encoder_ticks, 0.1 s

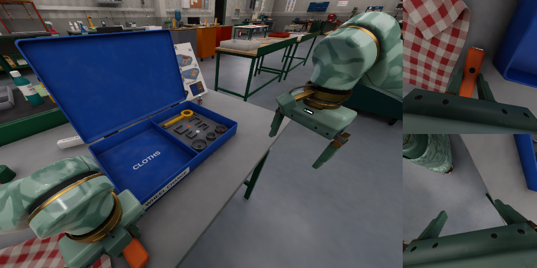R joints 112 77 -69 130 -125 139 -97, 390 -328 148, 1 0 -100, 98 18 1, 110. L joints 92 31 -77 136 -142 129 88, 362 95 21, 0 0 -100, 52 -85 0, 32. Torso joints 178. Base. Head -19 40. Camera 223 -28 399, 73 -25 -64, -33 -94 0
3328,2921,1259,3533,624,3635,945,110,3090,2395,1174,3593,435,3517,3052,32,178,0,0,2048,1830,2499

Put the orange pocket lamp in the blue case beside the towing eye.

3328,2921,1259,3533,624,3635,945,110,3091,2395,1175,3591,436,3517,3050,25,178,0,0,2048,1832,2499
